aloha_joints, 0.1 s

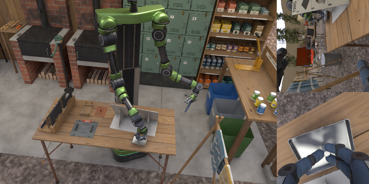R joints -13 17 56 23 -45 137, 566 -83 54, -7 -7 -99, -73 -68 10, 1, tips 0 -6 144, 12 12 146, -12 12 146. L joints 59 11 64 32 -92 -119, 413 421 159, 53 -81 -24, -14 20 -97, 126, tips 0 75 145, 12 -74 147, -12 -74 147. Torso joints 827. Base. Camera 1674 -557 1565, -72 28 -64, 33 94 4
[1.025, 0.189, 1.122, 0.557, -1.610, -2.083, 1.00, 0.000, 0.075, 0.145, 0.012, -0.074, 0.147, -0.012, -0.074, 0.147, -0.229, 0.292, 0.982, 0.407, -0.782, 2.398, 0.01, 0.000, -0.006, 0.144, 0.012, 0.012, 0.146, -0.012, 0.012, 0.146, 0.827, 0.000, 0.000, 0.000]

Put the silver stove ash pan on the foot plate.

[1.025, 0.187, 1.124, 0.557, -1.611, -2.083, 1.00, 0.000, 0.075, 0.145, 0.012, -0.074, 0.147, -0.012, -0.074, 0.147, -0.138, 0.147, 1.223, 0.428, -0.913, 2.326, 0.00, 0.000, 0.000, 0.141, 0.012, 0.005, 0.144, -0.012, 0.006, 0.144, 0.827, 0.000, 0.000, 0.000]
